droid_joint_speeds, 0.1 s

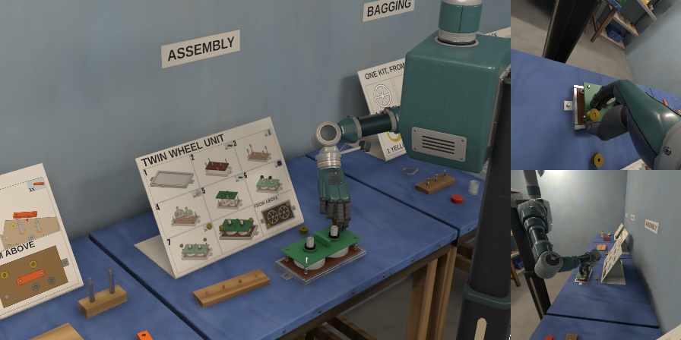R joints 19 48 -48 103 84 -81 -95, 320 -143 65, 1 1 -100, -64 77 0, 29, tips 15 25 125, 24 69 125, 7 68 125, -10 40 66, -21 40 59. Torso joints 843. Base. Camera -258 1300 980, 44 -78 -45, -87 -50 1

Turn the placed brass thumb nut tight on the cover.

[0.00, 0.00, 0.00, 0.00, 0.00, 0.00, 0.00, 0.77, 0.000, 0.029, 0.000, 0.000, -0.020, 0.000, 0.000, -0.026, 0.000, 0.000, 0.000, 0.000, 0.000, 0.000, 0.000, 0.000, 0.000, 0.000, 0.00]
